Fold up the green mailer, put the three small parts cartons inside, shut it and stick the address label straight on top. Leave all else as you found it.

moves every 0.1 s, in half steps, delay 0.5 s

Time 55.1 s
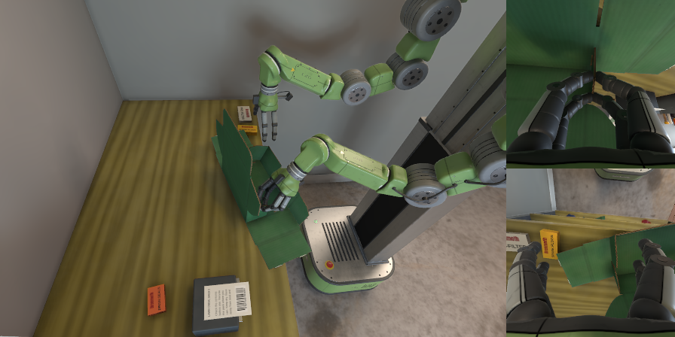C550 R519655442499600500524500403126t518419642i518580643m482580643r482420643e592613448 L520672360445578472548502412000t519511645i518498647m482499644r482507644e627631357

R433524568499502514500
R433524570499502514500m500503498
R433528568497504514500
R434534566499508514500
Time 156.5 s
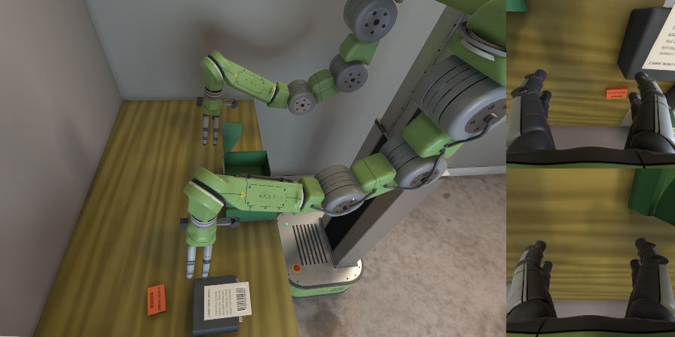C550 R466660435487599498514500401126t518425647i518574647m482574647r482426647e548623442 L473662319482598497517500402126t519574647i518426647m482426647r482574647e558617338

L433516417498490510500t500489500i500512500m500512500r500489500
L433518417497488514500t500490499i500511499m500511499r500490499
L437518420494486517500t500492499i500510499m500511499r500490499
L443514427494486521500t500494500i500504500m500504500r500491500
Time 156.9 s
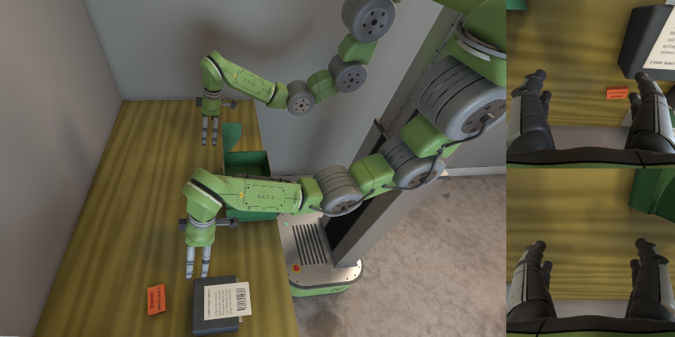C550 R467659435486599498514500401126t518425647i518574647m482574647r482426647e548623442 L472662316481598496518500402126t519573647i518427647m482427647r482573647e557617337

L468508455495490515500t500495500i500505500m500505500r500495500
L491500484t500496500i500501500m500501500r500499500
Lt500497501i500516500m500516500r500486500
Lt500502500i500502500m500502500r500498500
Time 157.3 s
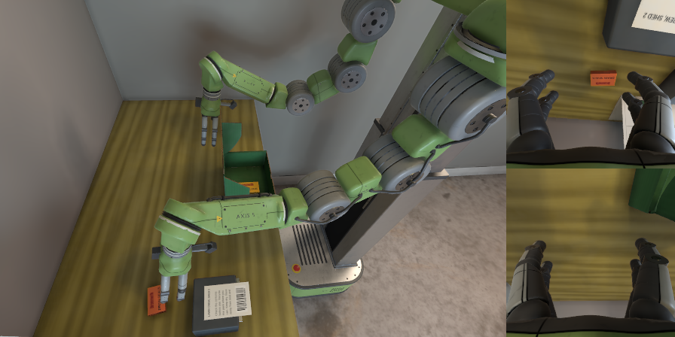C550 R466660435487599498514500401126t518425647i518574647m482574647r482426647e548623442 L457666299474596493526500403103t519560647i518441647m482441646r482559647e546613329

Lt500498500i500501500
Lm500495500
L492520498500502500500t500498500i500499500m500499500r500501500
L477560493500502498500t500497500i500506500m500507500r500494500
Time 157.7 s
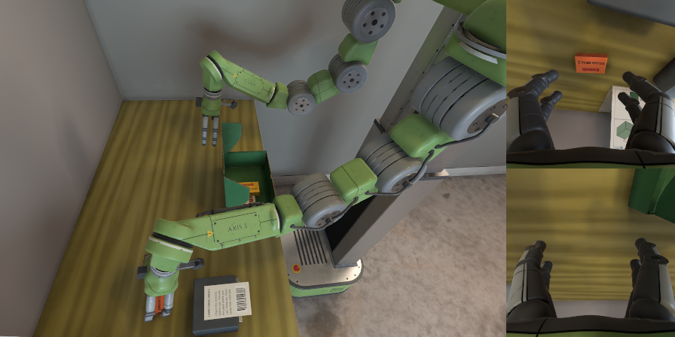C550 R467659435486599498514500401126t518425647i518574647m482574647r482426647e548623442 L452667293468594490530500405092t519554647i518447647m482447647r482553647e545612327

L471580490500502498500t500499500i500500499m500501500r500500499
R500500500 L477574493i500499500m500499500r500501500
L489552496
hold
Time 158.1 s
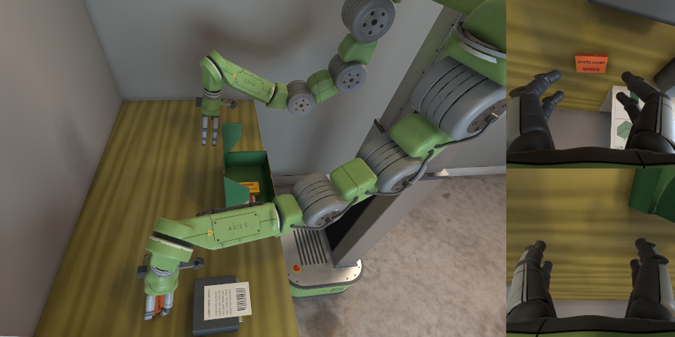C550 R467659435486599498514500401126t518425647i518574647m482574647r482426647e548623442 L451669292468594490530500405089t519553647i518448647m482448647r482552647e544612327

hold
L504496503
L504498503500500500500t500494500i500506500m500505500r500495500
Lt500489500i500511500m500511500r500489500
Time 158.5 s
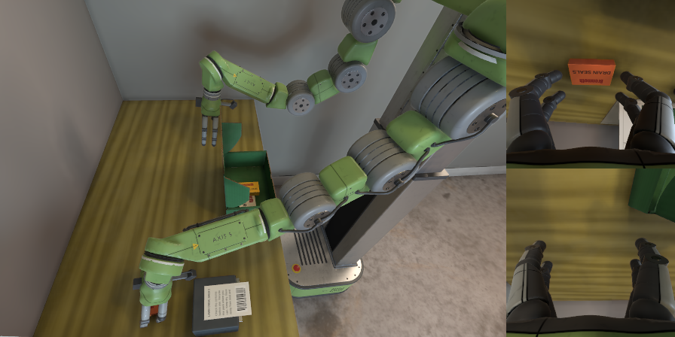C550 R466660435487599498514500401126t518425647i518574647m482574647r482426647e548623442 L446684291469595491529500404087t519552647i518449646m482449647r482551647e537608324

Lt500489500i500512500m500512500r500489500
Lt500492500i500505500m500510500r500490500
Li500505500m500505500r500495500
Lt500507500i500502500m500501500r500499500
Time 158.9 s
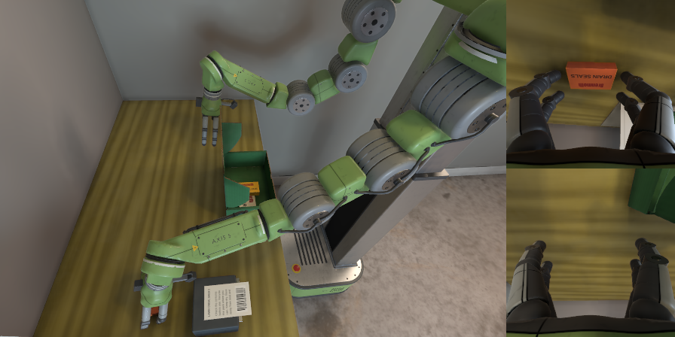C550 R467659435486599498514500401126t518425647i518574647m482574647r482426647e548623442 L447685291469595491529500404086t519551647i518449647m482449647r482551647e537609324

Lt500504499i500509499m500506499r500495499
Lt500499499i500513498m500511498r500489498
L502490500t500489499i500517498m500516498r500484498
L502474500t500488499i500515498m500513498r500486498
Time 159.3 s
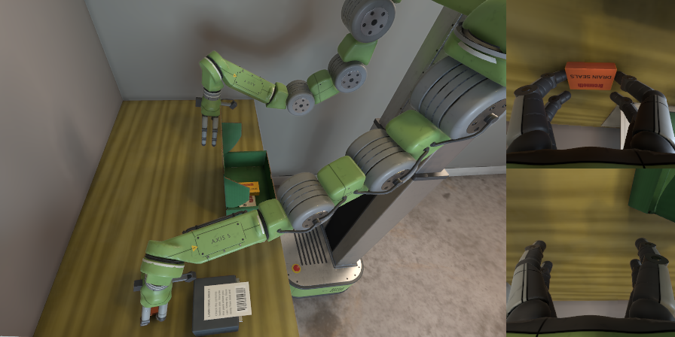C550 R467660435486599498514500401126t518425647i518574647m482574647r482426647e548623442 L446685291469595491529500404066t519540647i518458647m482461647r482539647e537609324

L502460500t500487499i500515498m500510499r500490499
L502456500t500489499i500513498m500504499r500497499
L502466502t500492500i500510499m500498501r500503501
L502482502t500494500i500508499m500494501r500506501
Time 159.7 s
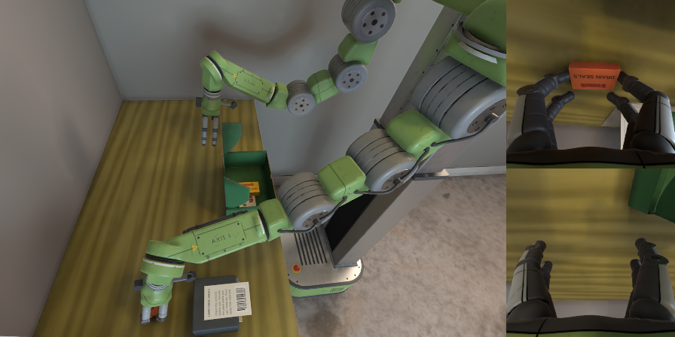C550 R467660435486599498514500401126t518425647i518574647m482574647r482426647e548623442 L446684291469595491529500404064t519545646i518465646m482471645r482530645e537609324

Lt500495500i500507500m500493502r500507502
Lt500496500i500506499m500494501r500506501
Lt500497500i500505500m500495501r500505501
R509498518 L509482506500502498500t500493500i500511499m500501500r500498500
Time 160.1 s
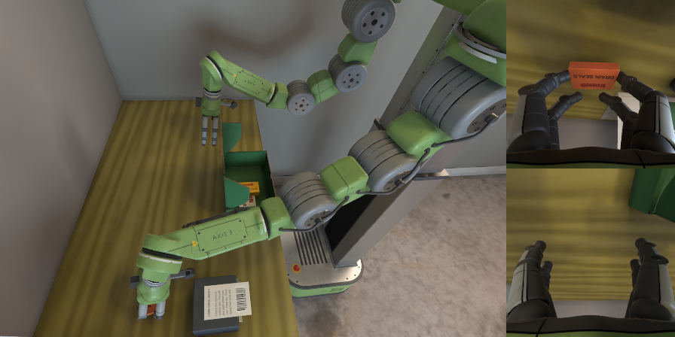C550 R467660435486599498514500401126t518425647i518574647m482574647r482426647e548623442 L446676291469594491529500404063t519543646i518464646m482479644r482522644e538608325

R521498547 L517452516501502496500t500489499i500516497m500508498r500492498
R524498552 L530438533502504492500t500488499i500517497m500510498r500490498
R514498529 L547444552502508488500t500487499i500518497m500509498r500491498
L559458563503508486500r500495499
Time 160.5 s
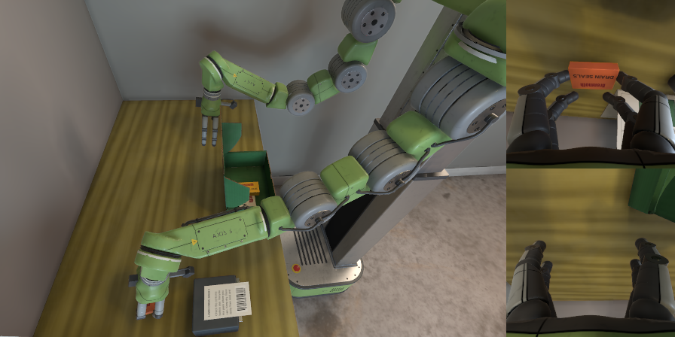C550 R467660435486599498514500401126t518425647i518574647m482574647r482426647e548623442 L446676291469595491529500404064t519543647i518463647m482471646r482530646e538608325

L563472562503508486500t500489499i500517497m500501500r500499500
L567484561502508488500t500491499i500515497m500497501r500503501
L574494560504506493500t500493499i500512498m500495501r500505501
L578500559503506496500t500494499i500510498m500493501r500507501
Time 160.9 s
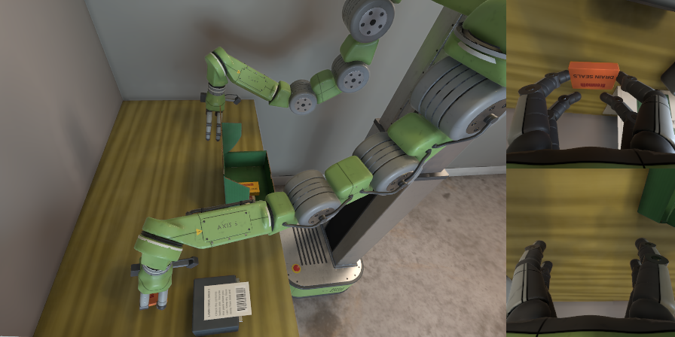C550 R470659443486599498514500401126t518425647i518574647m482574647r482426647e551624445 L453666297473596492525500403063t519543647i518464647m482480644r482521644e542609328

L580502559503506496500
L562500547t500491499i500513498m500499500r500501500e549520522
L530500522501502496500t500488499i500517497m500505499r500495499e518510510
Lm500507499r500493499e500502500
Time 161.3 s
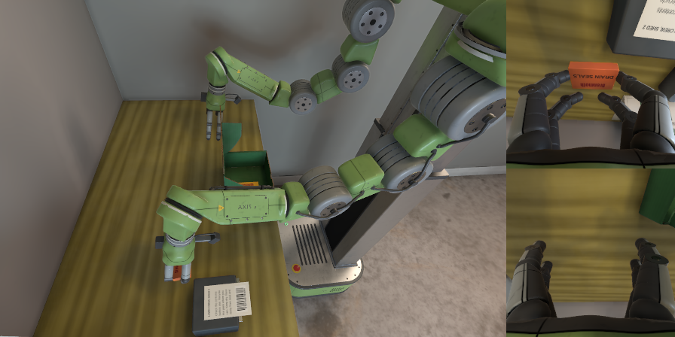C550 R470660443487599498514500401126t518425647i518574647m482574647r482426647e551624445 L467662311480598495521499402063t519543647i518464647m482479645r482522645e553614335

Lt500488499i500518497
Li500517497m500502500
Lt500490499i500515497m500499500r500501500
Lt500492500i500512498m500495501r500505501
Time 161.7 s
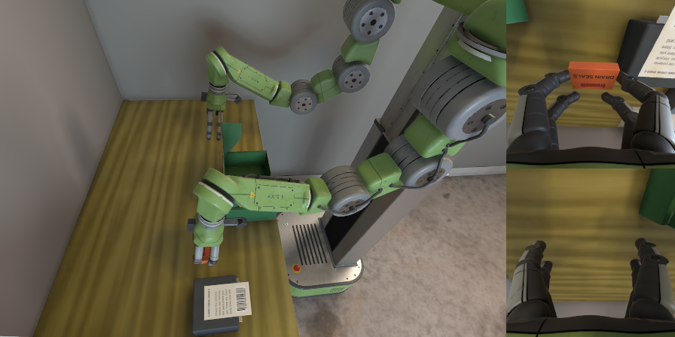C550 R470659443486599498514500401126t518425647i518574647m482574647r482426647e551624445 L479662320481598496518499402063t519543646i518464647m482476645r482525645e564619339

Lt500493500i500510499m500493502r500507502
R502498500 Lt500494500i500509499r500507501
Lt500491499i500512498m500499500r500501500
L502498500t500488499i500516497m500505498r500495498
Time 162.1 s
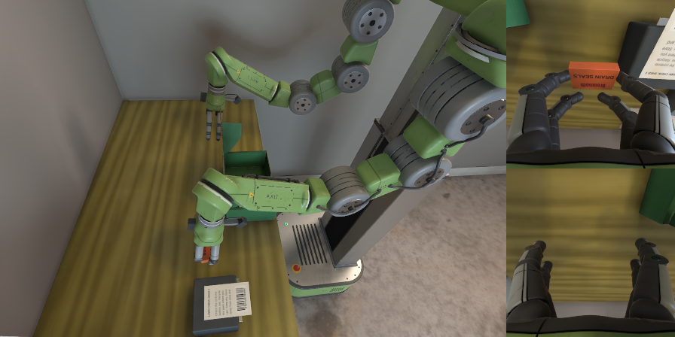C550 R470660443487599498514500401126t518425647i518574647m482574647r482426647e551624445 L479662319482598496517499402062t519543646i518465647m482481644r482520644e563618339

Li500518496m500507498r500493498
Lt500488499
Lm500502500r500498500 B492500500
Lt500489499i500515497m500499500r500501501 B477500499
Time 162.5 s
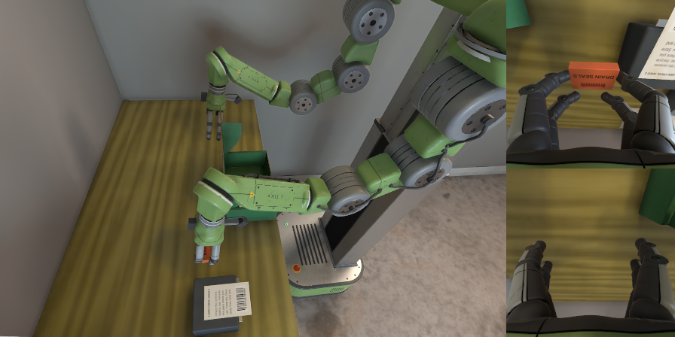C550 R470659443486599498514500401126t518425647i518574647m482574647r482426647e551624445 L479662320482598496517499402063t519543647i518464647m482475646r482526646e563618339

Lt500491499i500513498m500496501r500503501 B461499499
Lt500492499i500512498m500495501r500505501 B451499498
Lt500493500i500511498m500495501 B446499498
Lm500498500 B447500498
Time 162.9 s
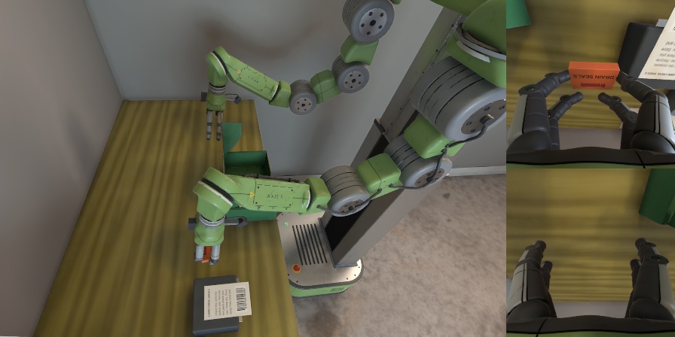C550 R470660443487599498514500401126t518425647i518574647m482574647r482426647e552624445 L479662320482598496517499402062t519543647i518465647m482481644r482520644e564618340

Lt500490499i500514497m500502499r500498499 B454499499
Lt500487499i500517497m500505499r500495499 B467499499
Lm500505499 B483500500
hold
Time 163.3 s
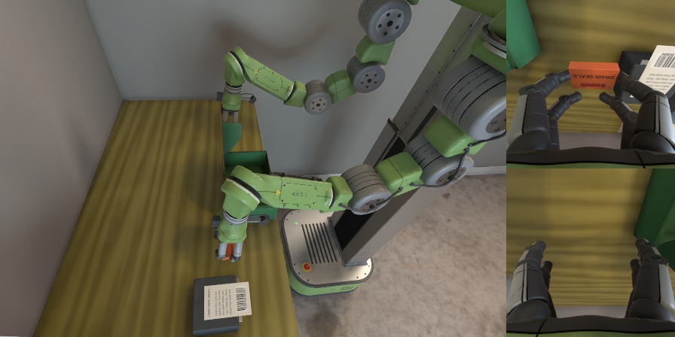C550 R491659447486599498513500401126t518425647i518574647m482574647r482426647e572624448 L500661324482598496517499401063t519543647i518464647m482477645r482524645e584618343

Lt500488499
Lt500489499i500515497m500499500r500501500
Lt500491499i500514498m500497501r500503501
Lt500492499i500512498m500495501r500505501
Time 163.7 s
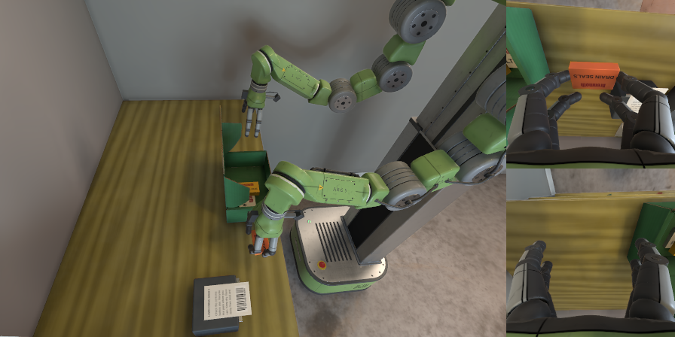C550 R507659449486599498513500401126t518425647i518574647m482574647r482426647e586624450 L515661326481598496517499401062t519543647i518465647m482480644r482521644e598618345

Li500511498
Li500512498
Lt500490500i500514498m500501500r500499500
Lt500488499i500517497m500504499r500495499
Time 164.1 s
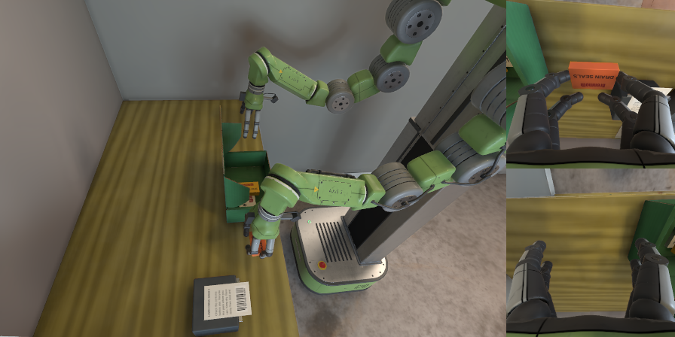C550 R504660449487599498513500401126t518425647i518574647m482574647r482426647e586624450 L512663326482598496517499401062t519543647i518464647m482480644r482521644e598618345

Li500518496m500505499
L525492515498502508500
L561482541498504520500t500489499i500517497m500501500r500499500
L568480565498504522500t500490499i500515497m500498500r500502500
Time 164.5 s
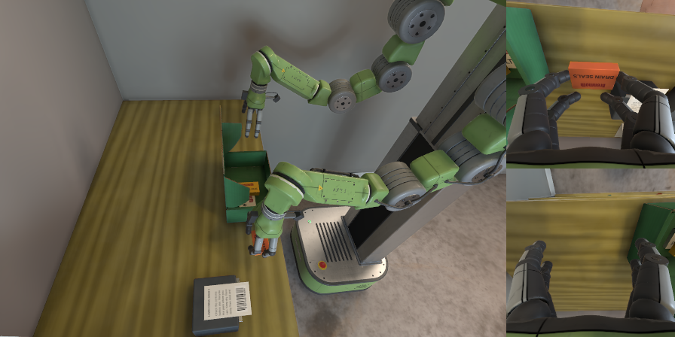C550 R505659449486599498513500401126t518425647i518574647m482574647r482426647e586624450 L514662326482598496517499401063t519543647i518464647m482476645r482525645e598618345

L549482579499504516500t500491499i500513498m500496501r500504501
L520492592500502508500t500492499i500512498m500495501r500505501
L496500599
L484502601t500490499i500514498m500500501r500499500
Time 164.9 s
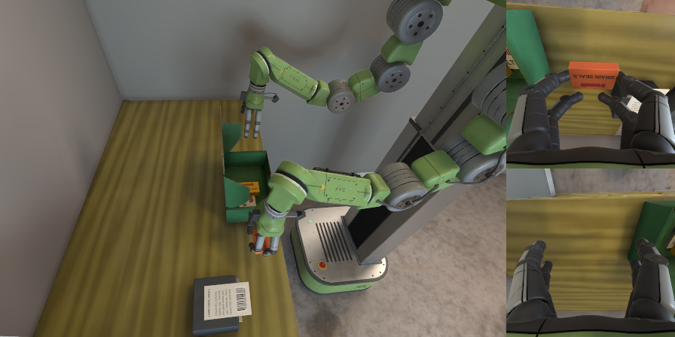C550 R505660449487599498513500401126t518425647i518574647m482574647r482426647e586624450 L518661330475597496515500401062t519543647i518465647m482481644r482520644e607621348

L485500603t500488499i500516497m500504499r500496499
L487498604i500517497m500505499r500495499
L488498602
L477506595t500489499i500516497m500501500r500499500
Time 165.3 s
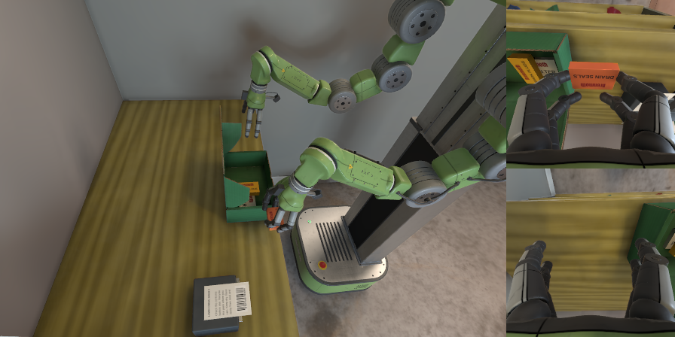C550 R505659449486599498513500401126t518425647i518574647m482574647r482426647e586624450 L524658349467594495514500401063t519543647i518464647m482476645r482524645e617623352

L461516582t500490499i500514497m500498500r500502500
L444532556t500491500i500513498m500496501r500504501
L431548527t500492500i500511498m500495501r500505501
L440556504
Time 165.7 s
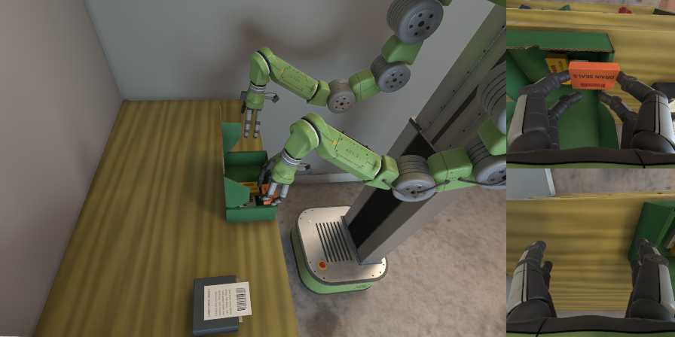C550 R505660449486599498513500401126t518425647i518574647m482574647r482426647e586624450 L520658371468595495514500401062t519543647i518465647m482480644r482520644e612621357

L460556494t500491499i500513498m500501500r500499500
L483542492t500496500i500506499m500501500r500499500
L497522495t500501500i500501500
L501506496i500499500m500499500r500501500
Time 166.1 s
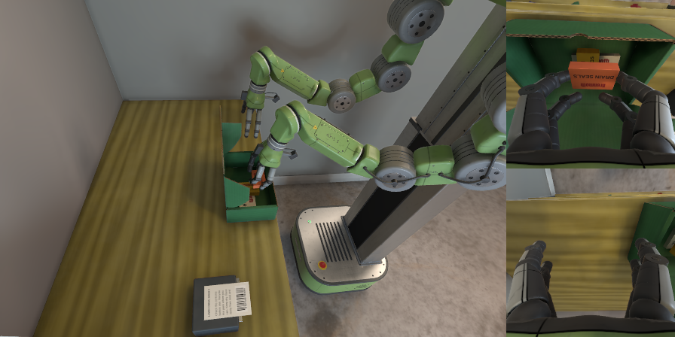C550 R505660449486599498513500401126t518425647i518574647m482574647r482426647e586624450 L509665384468595495514500401063t519543647i518464647m482477645r482523645e600620363

Lt500502500i500498500m500498500r500502500
Lt500502500i500498500m500497500r500503500
Lt500503500i500497500m500496500r500504500
L502500498t500507500i500492500m500486501r500514501
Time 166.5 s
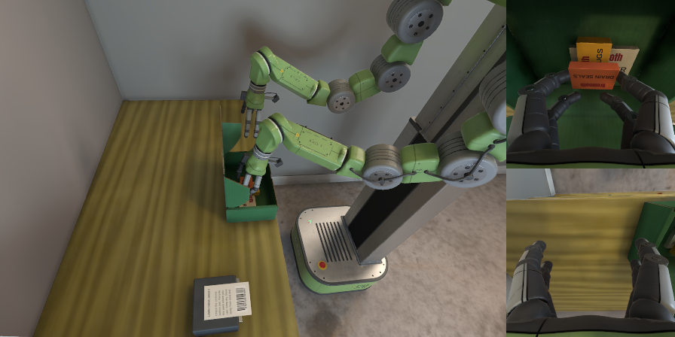C550 R505660449486599498513500401126t518425647i518574647m482574647r482426647e586624450 L503674384468595496514500401064t519544647i518464647m482477645r482523645e597621363

Lt500505500m500481501r500519501
Lt500502500m500483501
L503500496t500498500i500498500
Lt500496500r500504500
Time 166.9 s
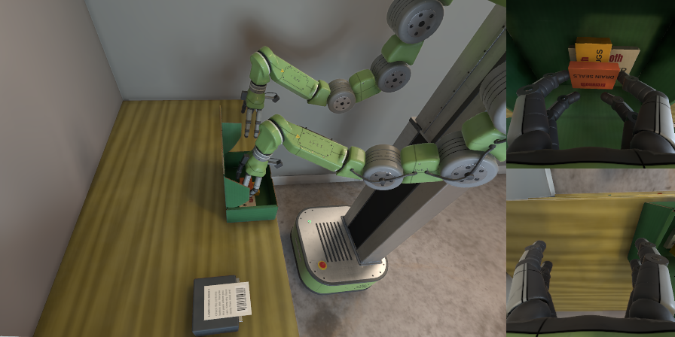C550 R505660449486599498513500401126t518425647i518574647m482574647r482426647e586624450 L503675384468595496514500401069t519547647i518461647m482475645r482526645e597621363

L502500498t500495500m500498500
hold
hold
L516480501502500478500
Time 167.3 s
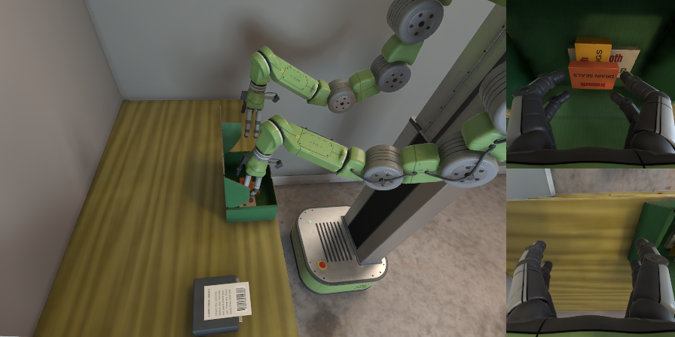C550 R505660449486599498513500401126t518425647i518574647m482574647r482426647e586624450 L503675383468595496514500401080t519551647i518455647m482456646r482544646e597621363

L532460502506500462500
L553440503504500472500
L571434494500500488500
L568442459e547500479
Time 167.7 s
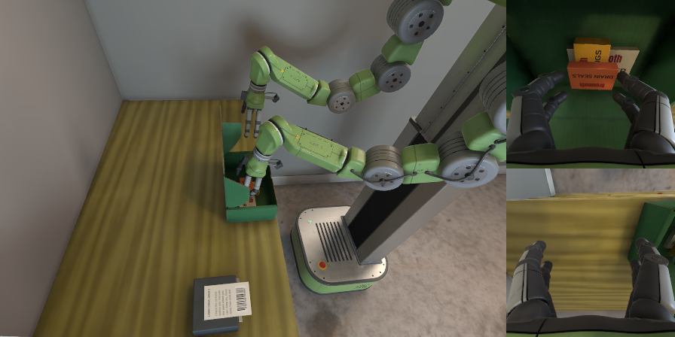C550 R505660449486599498513500401126t518425647i518574647m482574647r482426647e586624450 L503675383468595496514500401076t519546647i518454647m482455646r482545646e597621363

R509494494502498502500 L552460423e541508470
R520480469508482510500 L535480399
R532466441517466516500 L520494390
R542458425522456521500 L517500387
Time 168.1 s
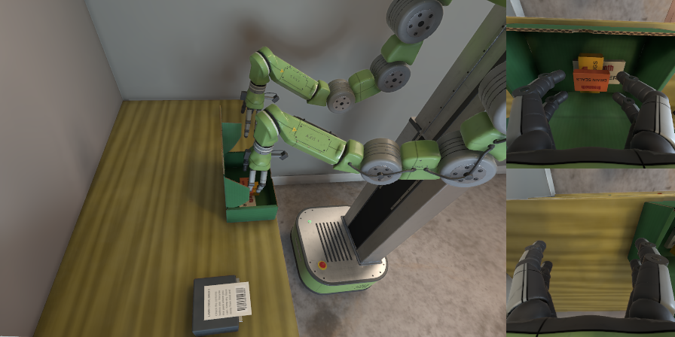C550 R505660449487599498513500401126t518425647i518574647m482574647r482426647e586624450 L514665383485599498514500401075t519546647i518454647m482455646r482545646e596616363

R547454422524454523500 L518500389
R548454424522452523500 L518500389
R548456426522452521500 L517496397502500498500
R546456426522454521500 L505482424513494495500
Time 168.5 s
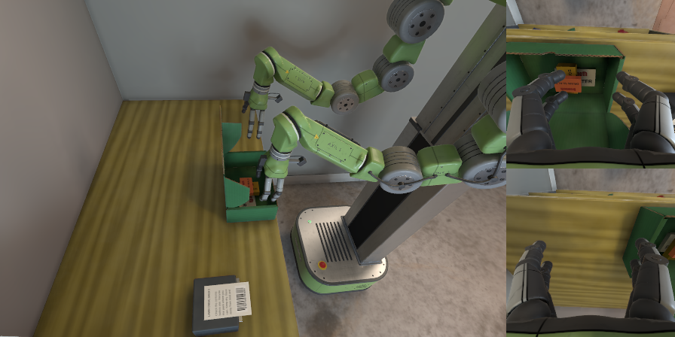C550 R509656443480598502526507404126t518425647i518574647m482574647r482426647e592625448 L522659364486599498514500401075t519546647i518454647m482455646r482545646e605617356

R540456424522454521500 L494466450528490491500
R514458421522454521500 L485454472539486488500
R486462418522454523500 L480446486548484485500
R470462414522454523500 L479440492552482484500
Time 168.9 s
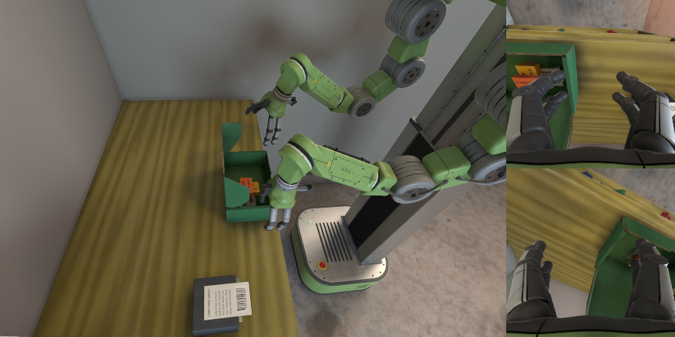C550 R518646427461592509554530421126t518425647i518574647m482574647r482426647e605626446 L525659341486599500514502401075t519546647i518454647m482455646r482545646e607618350

R468462416522452521500 L481440494552482484500
R470460416522452523500 L483442494552482484500
R470460416520454522500 L482444498552484484500
R468460418520452522500e488498479 L467448510541486488500e449458459
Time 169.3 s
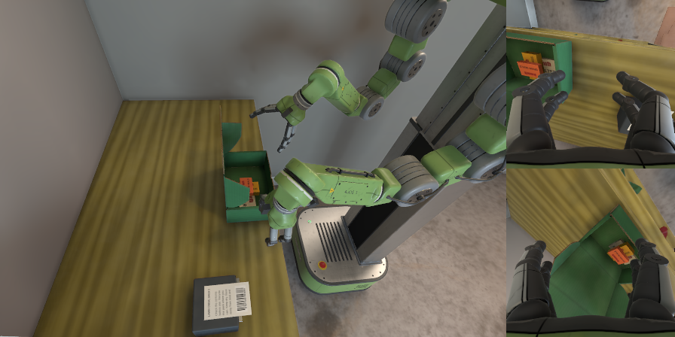C550 R521636409444582508570552451126t518426647i518574647m482574647r482426647e608626444 L522650334494596526524527407075t519546647i518454647m482455646r482545646e597607341

R468462424520456522500e483490474 L449454522528490491500e444482474
R481476453513472515500e491492486 L429460537515496495500e435490487
R485490485502488509500e496494497 L422464543e433486499
R456498497497498516500 L449476532
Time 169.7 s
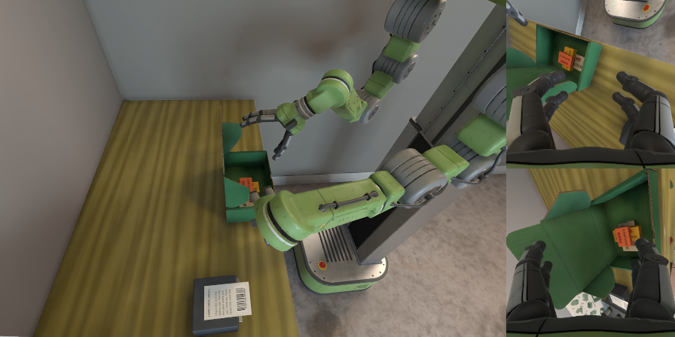C550 R513628390430571499571569487126t518426647i518574647m482574647r482426647e603625437 L518637334499579561541556428075t519546647i518454647m482455646r482545646e587592331

R425500495495500525500 L481490514
R442516494496500522500 L499498504
R480530498
R524526505
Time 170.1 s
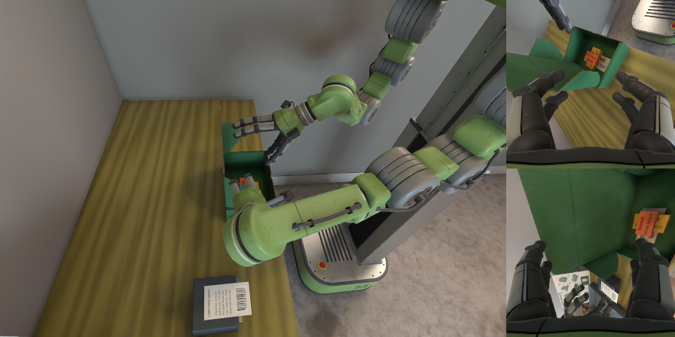C550 R508623378424564490563577509126t518426647i518574647m482574647r482426647e601623433 L503628340500570571546563438075t519546647i518454647m482455646r482545646e574587327

R553520511t500502500
R565518513
R563522513t500506502r500506503
R555530511t500507503r500508504
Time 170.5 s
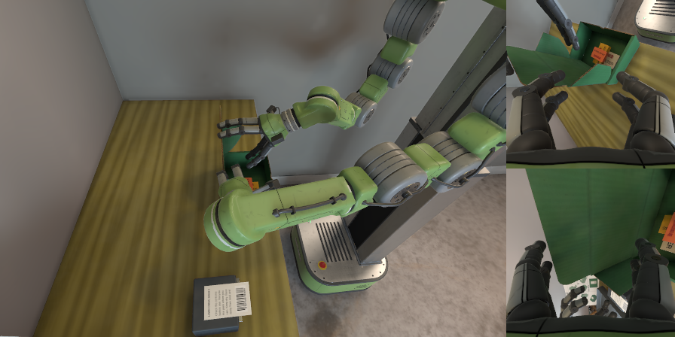C550 R496625377416553489552585507126t518424646i518574647m482574647r482424646e599625433 L501627341500570571546563438075t519546647i518454647m482455646r482545646e572587328

R549540510t500509504r500509504
R543552509t500511504r500511504
R537560508502500492500t500513505r500514505
R529564508503500484500t500515506r500516506
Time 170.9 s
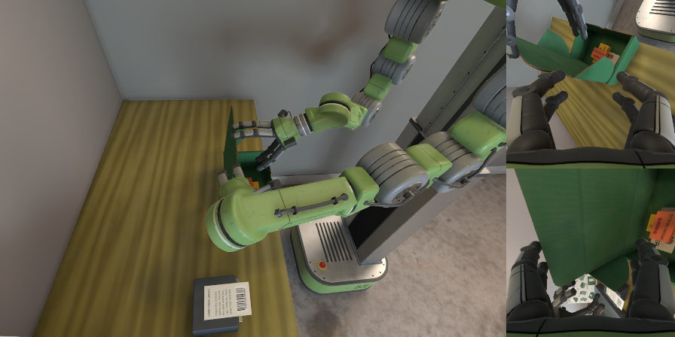C550 R509627379415551488551586507126t518421644i518574647m482574647r482421644e607628439 L501627342499570571546563438075t519546647i518454647m482455646r482545646e572587327

R519556506504500478500t500514505r500515505
R513542505504502472500
R511536504505502464500
R505526503506500462500r500505502
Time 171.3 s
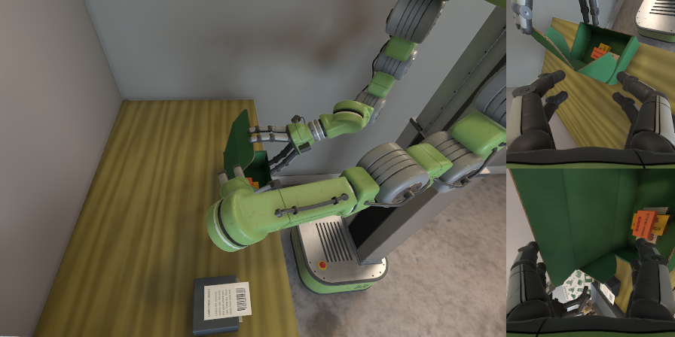C550 R518634380415551488550586507126t518421644i518574647m482574647r482421644e614630446 L501627342499570571546563438075t519546647i518454647m482455646r482545646e572587327

R503520505505500464500t500502501r500503502
R502512502503500474500t500501500r500502501
R502506502502500482500t500500501r500501501
Rt500500501
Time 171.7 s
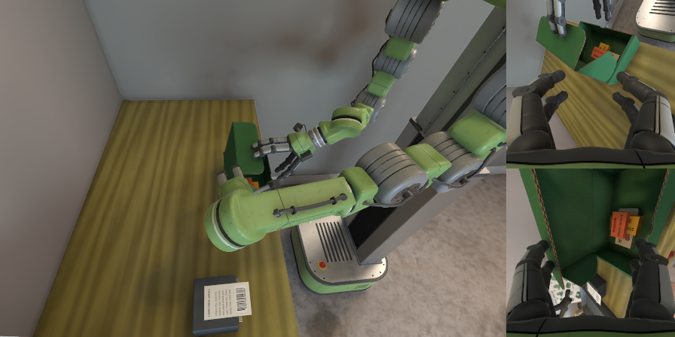C550 R522644380425565490564576509126t518431648i518574647m482574647r482431648e613630444 L501627341499570571546563438075t519546647i518454647m482455646r482545646e572587327

Rt500500501r500501500
Rt500501500
Rt500501499r500501500
hold
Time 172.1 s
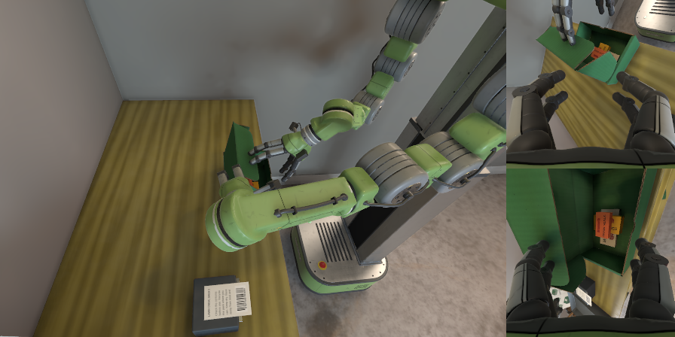C550 R522646381437577491577563511126t518429648i518574647m482574647r482429648e608627440 L501627341499570571546563438075t519546647i518454647m482455646r482545646e572587327

Rt500501500
Rr500501501 L502498502
L501498504
hold
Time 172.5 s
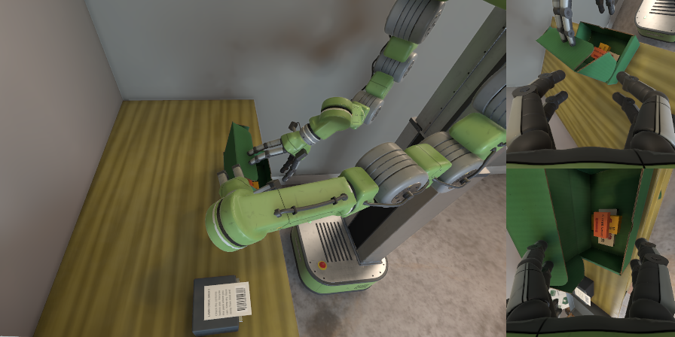C550 R522646381438578491577562511126t518427647i518574647m482574647r482428647e608627440 L501627341499570571546563438075t519546647i518454647m482455646r482545646e572587327

hold
L502498502
Rr500503501
R507482507500500502500
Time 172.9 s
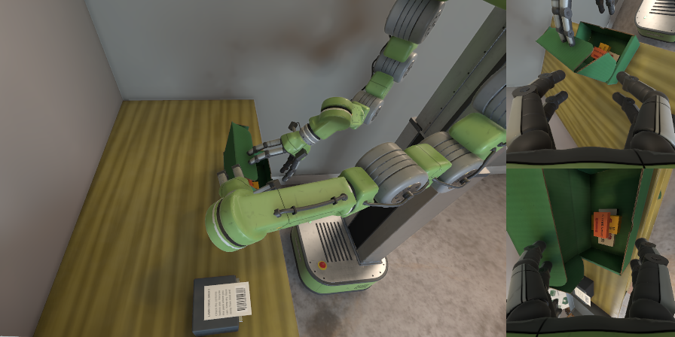C550 R522646381438578491577562511126t518426646i518574647m482574647r482426647e608627440 L501627342499570571546563438075t519546647i518454647m482455646r482545646e572587328

R515444515498500510500
R512420533498502510500
R497420556499502506500r500502500
R490440578496500497500t500499500r500500499
R493466593490500490500r500498499
R496486601483500484500
